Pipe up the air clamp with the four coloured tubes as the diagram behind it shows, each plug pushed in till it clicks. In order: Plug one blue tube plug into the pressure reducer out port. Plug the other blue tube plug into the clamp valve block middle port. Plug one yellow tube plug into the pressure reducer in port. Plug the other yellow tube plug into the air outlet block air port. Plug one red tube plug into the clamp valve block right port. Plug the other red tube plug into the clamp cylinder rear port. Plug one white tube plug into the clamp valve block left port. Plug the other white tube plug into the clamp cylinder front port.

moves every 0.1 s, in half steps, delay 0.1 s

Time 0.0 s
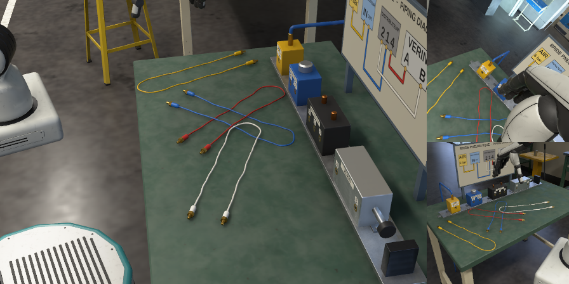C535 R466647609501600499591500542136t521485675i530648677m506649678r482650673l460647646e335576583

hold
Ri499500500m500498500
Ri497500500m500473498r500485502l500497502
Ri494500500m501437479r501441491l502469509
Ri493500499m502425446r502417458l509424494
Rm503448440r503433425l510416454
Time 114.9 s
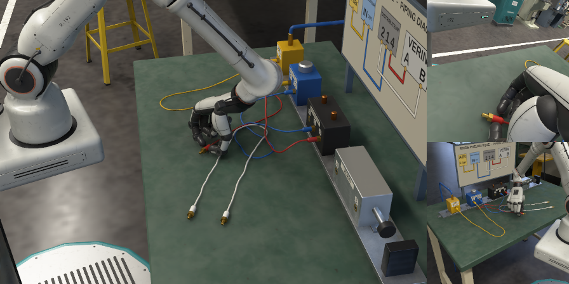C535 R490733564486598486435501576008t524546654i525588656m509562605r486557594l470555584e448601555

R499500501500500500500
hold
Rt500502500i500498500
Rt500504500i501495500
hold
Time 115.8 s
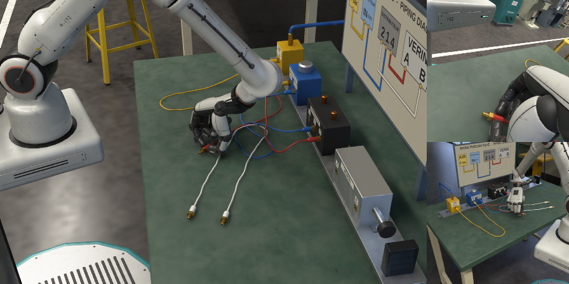C535 R490733564486598486435501576000t525550655i526581657m509562605r486557594l470555584e448601555

Rt500501499i500498498m500500499r500500499l501500499
R499500499t500503498i501496497m500500496r500500496l501501496
Rt500505498i501495498m500500495
Rm500500495r500500496l501501496
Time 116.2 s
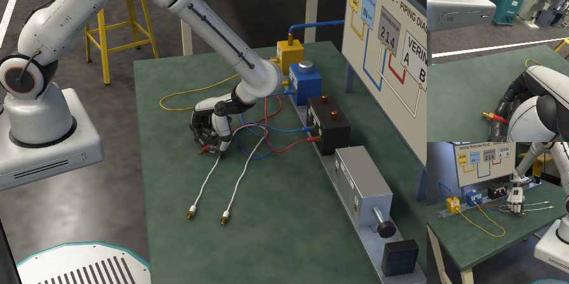C535 R490733564486598486435501576000t525551654i526579656m509562601r486557590l470556581e448601555

Rt500505499i500496499m500500495r500500496l501501497
Rm500500496r500500496l500501497
Rt501506498i501495498m500500496r499501496l500501497
Rm500500496r499501496l500501497
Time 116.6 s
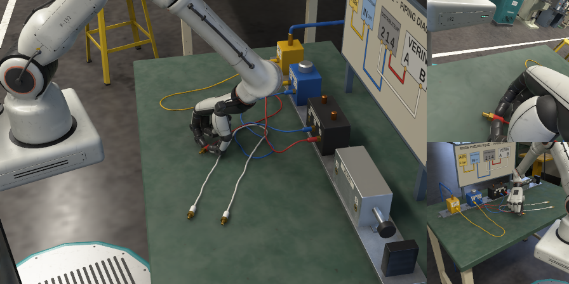C535 R490733564486598486435501576000t525551654i526579656m509562596r486557585l470558577e448601555

R497496500m500500496r500501496l500501497
R497486500t500504499i500496499m500500496r500501497l500501497
R500470500499504499500m500501497r500502498
R507446493494518497500m500502498r499502498
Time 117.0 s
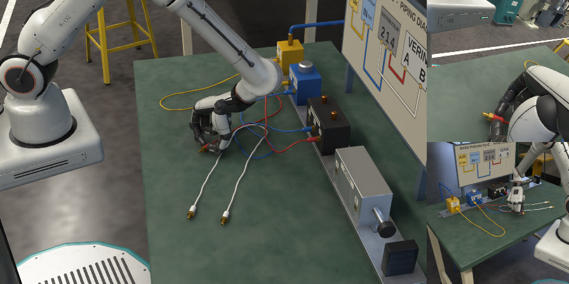C535 R490730564486598486436502577000t524551655i526579657m509562591r486559581l469559573e446600555

R515428487490532496500i501496498
R524422481486546494500t501505498r499502499l500500499
R528428477482556493500t501506497i501494497
R532436476483562494500t501507497r500501499
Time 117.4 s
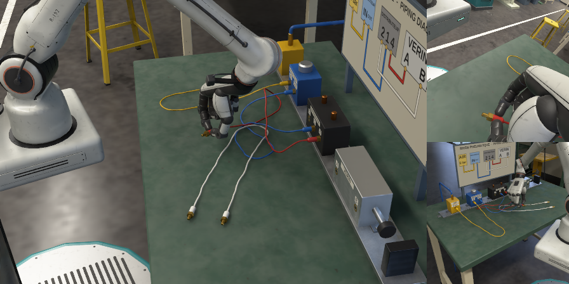C535 R495714560485597481464513592000t524551655i526579657m509564590r485561580l469559572e436591553

R532444476486564497500t501508496i501493496m500500499
R534456474487564499500t501509496i502492496
R534468472489562500500i502491495
R535478470493564501500t501509496
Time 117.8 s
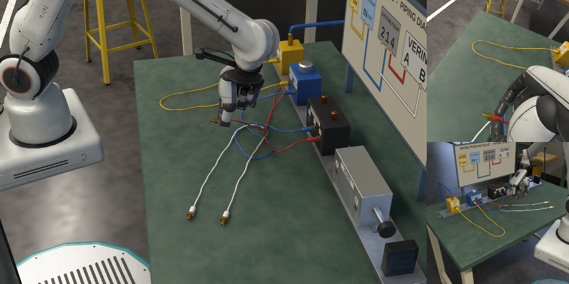C535 R502704554475595481512523597000t524552654i526579656m509564589r486561579l469559572e430587550

R535486470496564501500t501510496
R534494469497564500500
R534498469499564499500
R531500469499564499500
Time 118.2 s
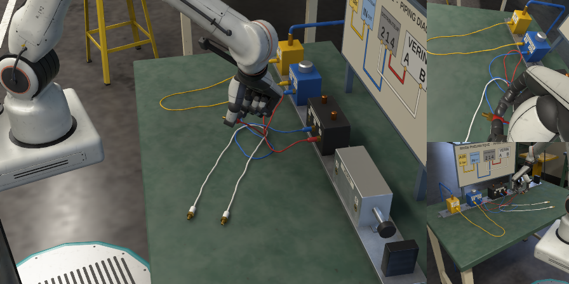C535 R510702548467594493555525579000t524552654i526579656m509564589r486561579l469559572e428587547

R531502469499564499500
R531502469500564497500
R530502467500564497500
R528502469499566499500
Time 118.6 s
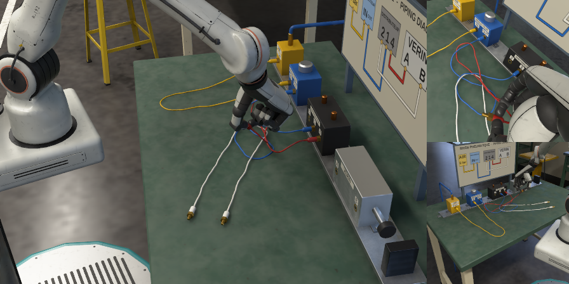C535 R517703542467594511586525544000t524552654i526579656m509564589r486561579l469559572e425586545

R527502470497566497500
R527504470499564496500
R527506470499564496500
R527512470497564494500
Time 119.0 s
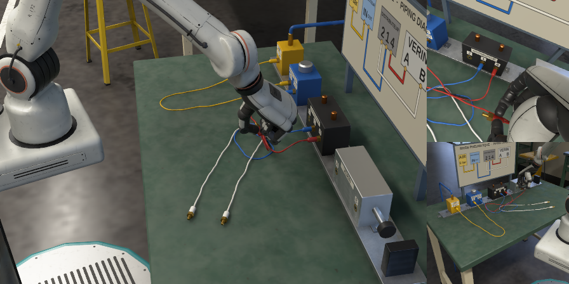C535 R524704537477594526597524497000t524552654i526579656m509564589r486561579l469559572e422584545

R524512473496562493500
R520512477496556493500
R517512480494548494500
R515514484494542494500
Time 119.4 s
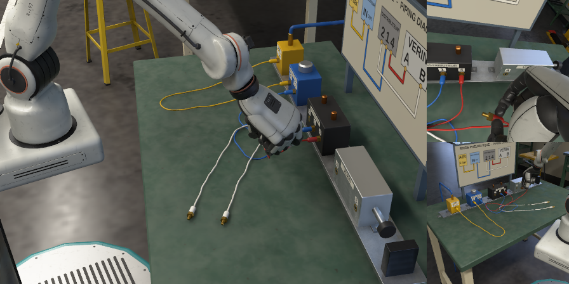C535 R530706531494595532588520457000t524552654i526579656m509564589r486561579l469559572e420583547

R514512486493538496500
R511512489493534496500
R510512490493530496500
R510512490493528496500
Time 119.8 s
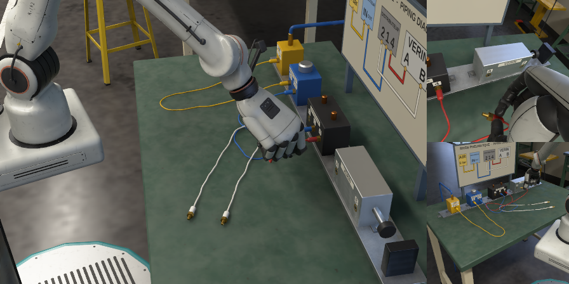C535 R534708528506595529574516434000t524552654i526579656m509564589r486561579l469559572e421583549

R510510490493528496500
R510512490493530496500
R511514489491532497500
R514514489491534497500
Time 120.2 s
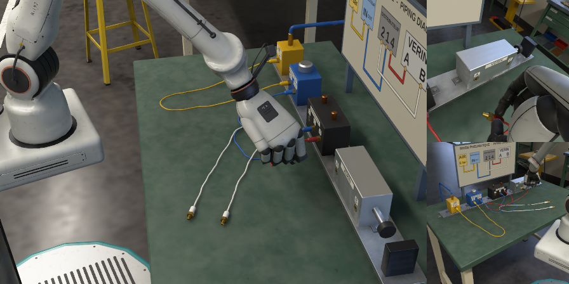C535 R537711526515596524557511419000t524552654i526579656m509564589r486561579l469559572e424584551

R518514487491542497500
R521518484489552497500
R525520483486556497500
R525520486486552497500
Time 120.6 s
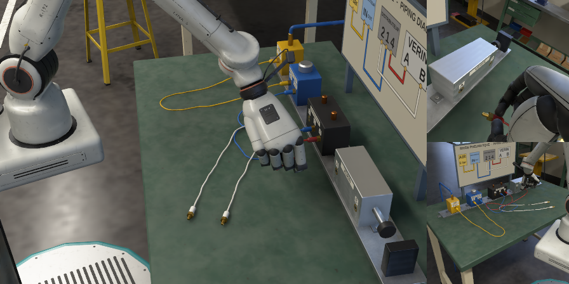C535 R543714522524596511524505403000t524552654i526579656m509564589r486561579l469559572e433589554

R520518489489542497500
R513512493492528500500
R506506497496516501500
Rt502510495i501491496
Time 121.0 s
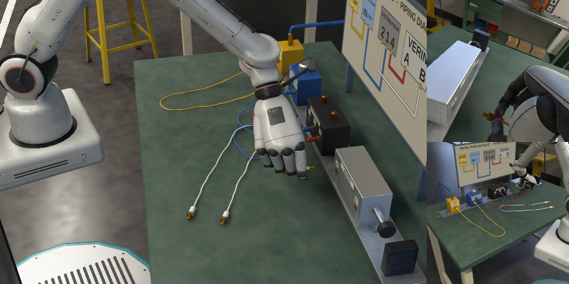C535 R547717519527596500501500400000t524552654i526579656m509564589r486561579l469559572e441595556

hold
Rt502508496i501493497
Rt501505498i501495498r500501499
Rt501504498i501496498
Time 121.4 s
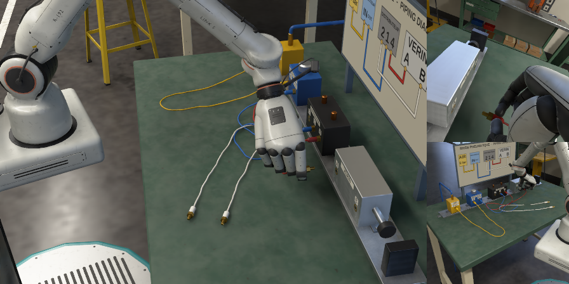C535 R547717519526596500501500400000t525552654i526579657m509564589r486561579l469559572e441595556

R499500499
R506504500500498503500
R518508501499496507500
R537512503499494510500
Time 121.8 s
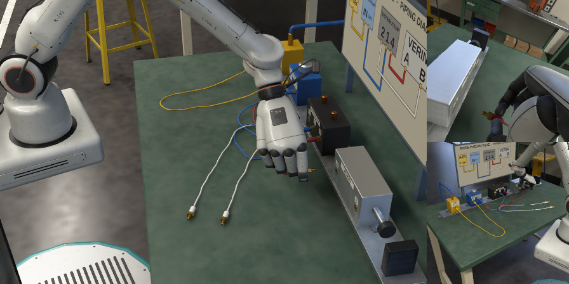C535 R548718519524597500502499400000t526552654i526580657m509564589r486561579l469559572e443597556

R551516505499492510500
R545512505499494507500t500506497i501494497
R530502504t500507497
R514496503i501493496
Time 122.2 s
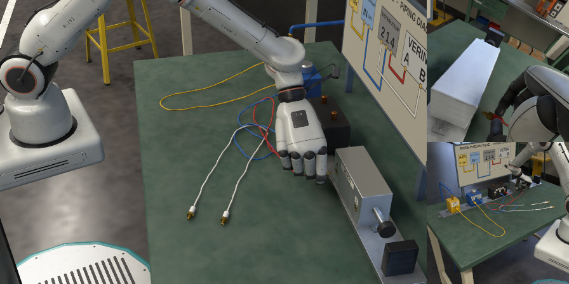C535 R558721520518598500506499400000t526552654i526579657m509564589r486561579l469559572e451604556

Rt500508497i501492496
hold
hold
hold
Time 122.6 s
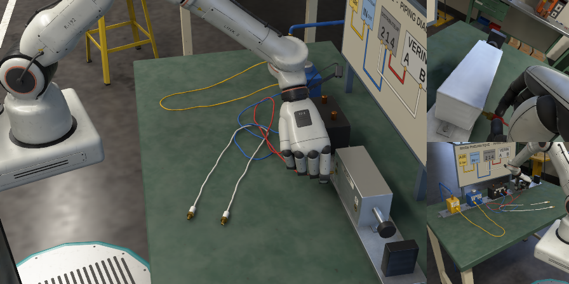C535 R558721520518598500506499400000t525552654i526579657m509564589r486561579l469559572e451604556

hold
R500498500
R504496501501496499500
R507496501503494497500
R507496501
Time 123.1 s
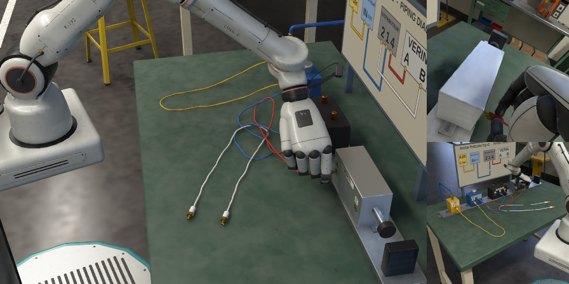C535 R559721520519598501509499400000t525552654i526579657m509564589r486561579l469559572e451604556

R507496501
R510498501
R509498503
hold
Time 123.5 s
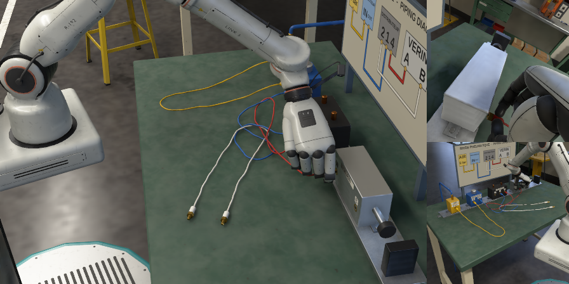C535 R561721521519598501509500400000t524553654i526579657m509564589r486561579l469559572e452606556

R504496501t502508496i502491495
R503496500t502509496i502490495
hold
hold
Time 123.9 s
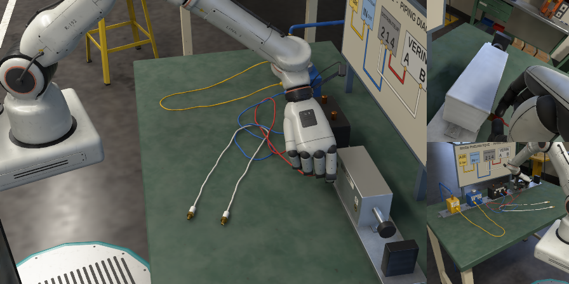C535 R561721521520598501509500400000t524553654i527579657m509564589r486561579l469559572e452606556

Rt503514493i503486492
Rt503515493i503485491
R501496501i503484491
R504496501
R509496503499500499500
R513494504
R516494507500502500500t503516492
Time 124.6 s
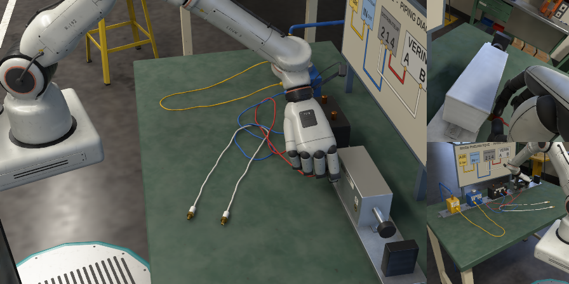C535 R562721521520598501508499400000t524553654i530578657m509564589r486561579l469559572e453606556

R518494507
R521494507
R524494507
hold
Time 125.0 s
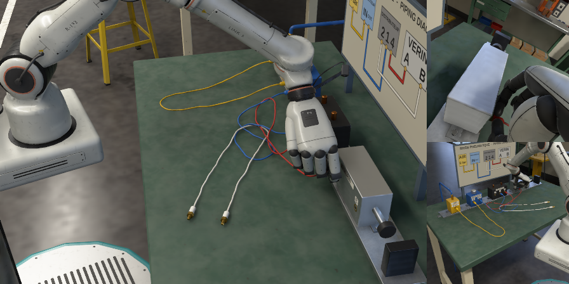C535 R563720521520598501507500400000t524553654i530578657m509564589r486561579l469559572e454608556

R517496506
hold
hold
R510496504499496499500
R504496504499494499500
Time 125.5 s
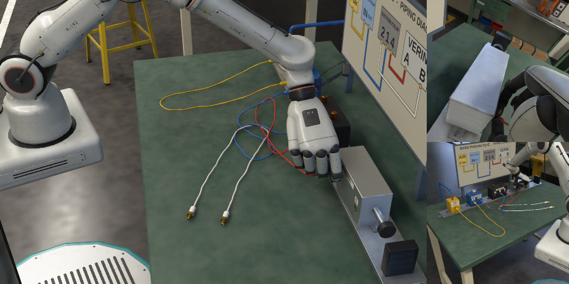C535 R563721521520598501506500400000t524553654i530578657m509564589r486561579l469559572e454607556

R497496503
R494496503500496500500
R493498501499496501500
R494498503
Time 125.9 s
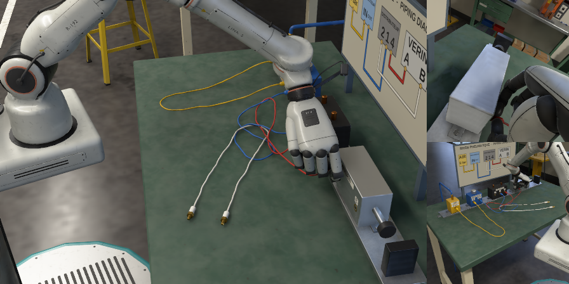C535 R563720521520598501509499400000t525553655i530578657m509564589r486561579l469559572e453606556

hold
R494498503t501515492
Rt501511494i499487492
Rt500504498i499496498
R497498503t500499500i500501500
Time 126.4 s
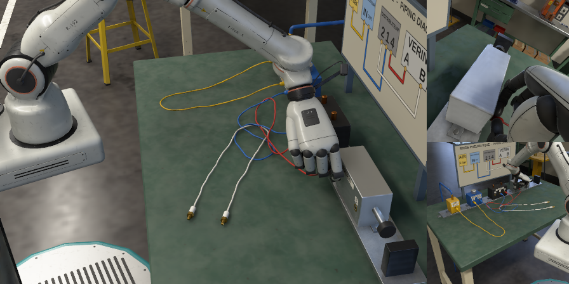C535 R563720521519598501510499401000t525553655i529578657m509564589r486561579l469559572e453606556

Rt500499500
Rt500498500i501502500
Rt500497500i501502500
R497496500t500494500i500507500m500499503r500499502l500499502
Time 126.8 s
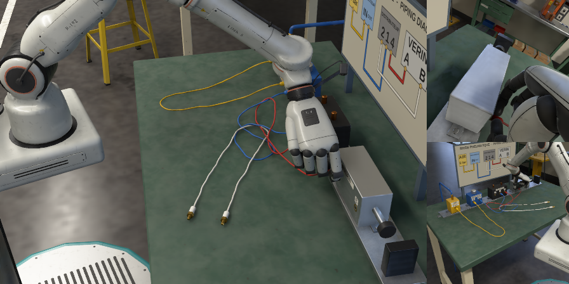C535 R563720521519598501510499401000t525551655i530581658m509564589r486561579l469559572e453606556

R492486500i498509499m500499508
R480474497i497506499m500497510r500497508l501498507
R459460493i496501500m500499510r500498505l501499505
R439452490501506499500i497499500m500500508r500498509l502497505
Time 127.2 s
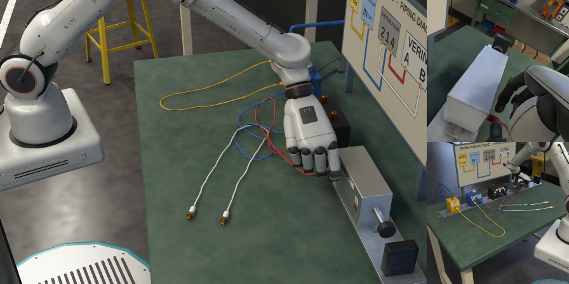C535 R560717521520598501510499401008t525546655i528589657m509561598r486559585l469557577e448601556

R424458486500526500500r500499507l501498504
R418476483501548501500r500499506l501498504
R428492485500560503500m500500501
R439498485500562503500i499500500l500501502
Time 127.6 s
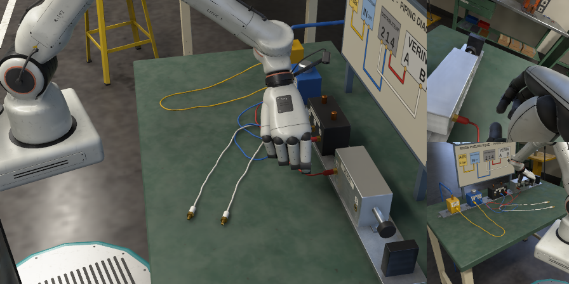C535 R544710517521598497486500401008t525546655i526588657m509562604r486557593l470554583e442595556

R445502488500564503500
R443504486500566503500l500501501
R445506488500566503500
R445508488501564501500
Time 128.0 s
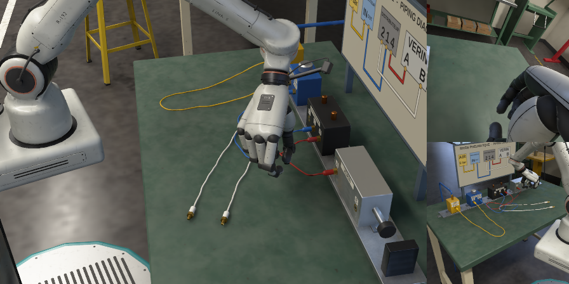C535 R532710514517598488442500419008t525546655i525588657m509561605r486557594l469555584e446599555

R445512485501564501500
R445514485500564503500
R445518485500566503500
R446520486501566501500
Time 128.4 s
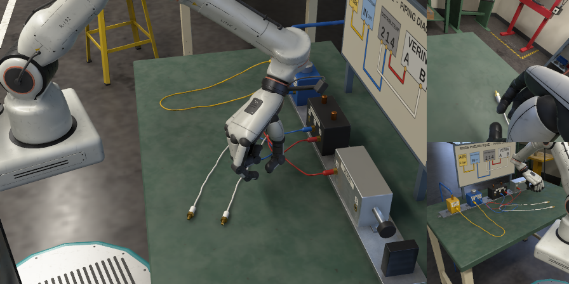C535 R520713510510598481411501455008t525546655i525588657m509561605r486557594l469555584e450604551

R446522483501564501500
R446522483501564501500
R452520486501556501500
R459516487501548501500
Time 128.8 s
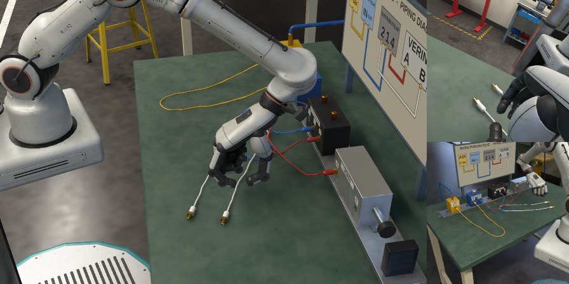C535 R508718506501598479400501501008t525546655i525588657m509561605r486557594l469555584e452607543

R469512492500534500500
R480506494500520500500
R490500499500510500500
hold
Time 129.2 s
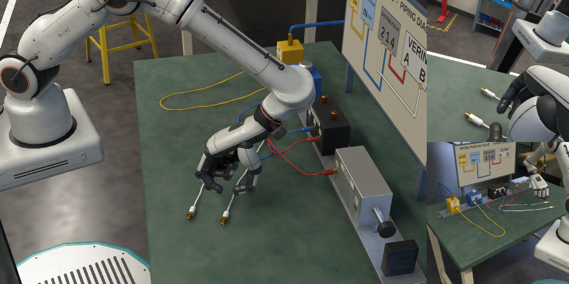C535 R502720504496598479403501523008t525546655i525588657m509561605r486557594l469555584e451608539

hold
hold
R497508492
R494520480501502499500
R493538470503504500500
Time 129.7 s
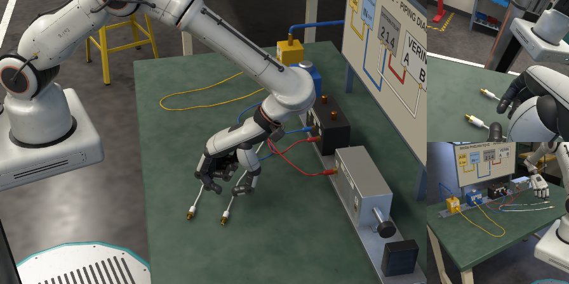C535 R502722503496598479403501524008t525546655i525588657m509561605r486557594l469555584e452609538

R493548468
R494544477500502500500
R496530490
R496514499
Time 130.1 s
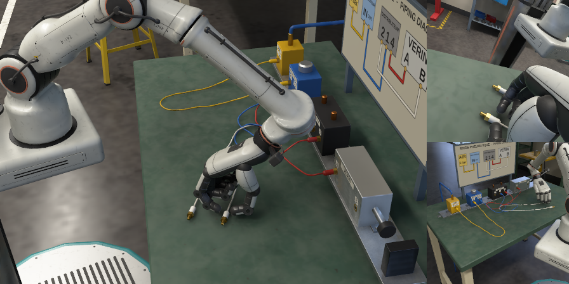C535 R501731497495598481403500526008t525546655i525588657m509561605r486557594l469555584e455615534

hold
Rt499500500
hold
Rt499502500i500497500
R499500501t500504500i501495500
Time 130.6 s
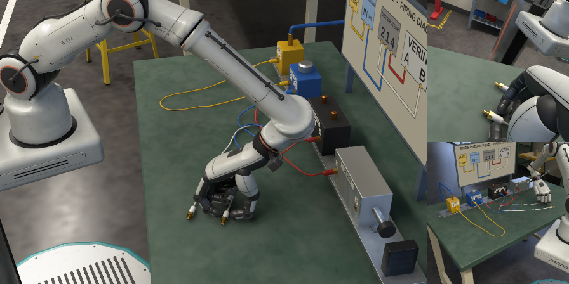C535 R501732497495598480403501526007t524546654i525587657m509561605r486557594l469555584e455615534

hold
Rt500503500i500495500
R497500500t500502500i500495500
Rt500502500i500495500
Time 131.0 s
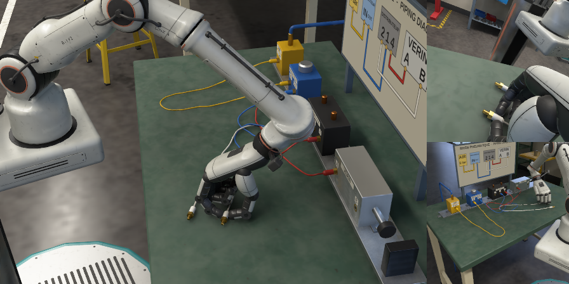C535 R501732497495598480403501526000t524550654i526581657m509561605r486557594l469555584e455615534

Rt500499500i500499500
Rt500501499i500498499m500500499r500500499l501500499
Rt501504498i501497497m500500496r500500496l501501496
Ri501496497m500500495
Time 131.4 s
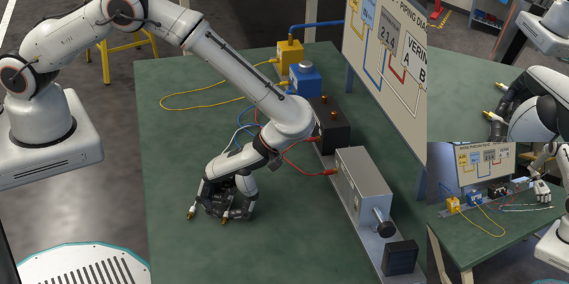C535 R501733497495598480403501526000t524550654i526580656m509562603r486557592l470556582e455615534

Rt501505498i501495498m500500495r500500496l501501496
Rm500500495r500500496l501501497
Rm500500496r500500496l501501497
Rt501505499m500500496r500501496l500501497
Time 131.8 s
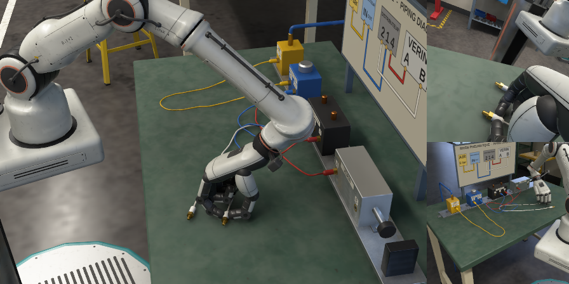C535 R501733497495598480403501526000t525551653i526579656m509562596r486557587l470557578e455615534

Rm500500496r500501496l500501497
R499496501t501507498i501494498m500500496r499501496l500501497
R499484501t501509497i501492497m500501496r499501497l500501497
R499468501500498500500t501509496i501492496r499501497
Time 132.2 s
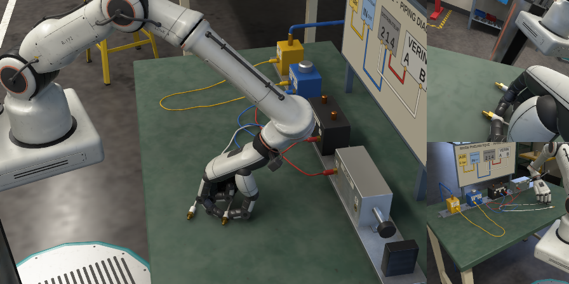C535 R501731497495598480403501526000t525552654i526579656m510562591r486558582l469559574e455614534

R501438510500494500500t501510496i502491496m500502498r500502498
R504412518499488501500
R510392527499482501500r500502499
R514382534500478503500
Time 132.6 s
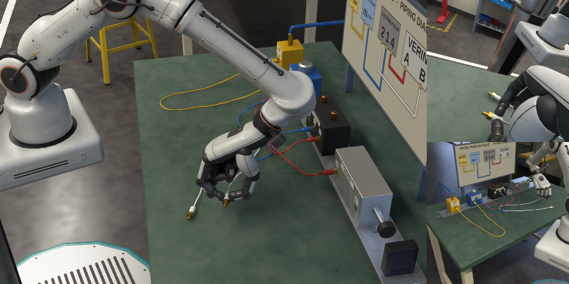C535 R503714501497598480402501517000t524552654i527579657m510564589r486560580l469559573e449606539

R517378540499474504500
R520384545497470506500
R526396559497460506500
R530410575496448507500
